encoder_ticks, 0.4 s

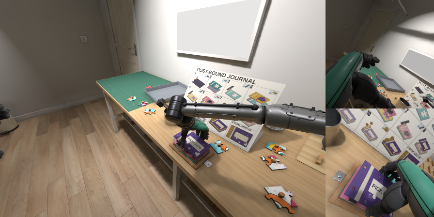R joints 111 14 -104 83 64 -93 115, 605 -42 62, -1 0 -100, 71 -71 -1, 85, tips 15 -2 125, 21 97 126, 3 98 126, -12 93 122, -27 92 108. L joints -10 12 70 140 104 -57 26, 364 393 286, 69 -71 -14, -69 -60 -41, 96, tips 15 12 123, 21 -106 124, 4 -106 125, -13 -107 122, -28 -104 102. Torso joints 152. Base. Head 8 17. Camera 206 12 452, 85 13 -52, 13 -99 -3
3307,2208,860,2991,2780,987,3356,85,15,-2,125,21,97,126,3,98,126,-12,93,122,-27,92,108,1935,2187,2847,3646,3230,1404,2345,96,15,12,123,21,-106,124,4,-106,125,-13,-107,122,-28,-104,102,152,0,0,2048,2136,2241

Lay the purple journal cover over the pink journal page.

3302,2164,860,2914,2812,956,3283,70,15,21,126,21,84,127,3,90,126,-12,92,121,-28,94,107,1935,2187,2848,3646,3230,1404,2345,96,15,12,123,21,-106,124,4,-106,125,-13,-107,122,-28,-104,102,152,0,0,2048,2136,2241
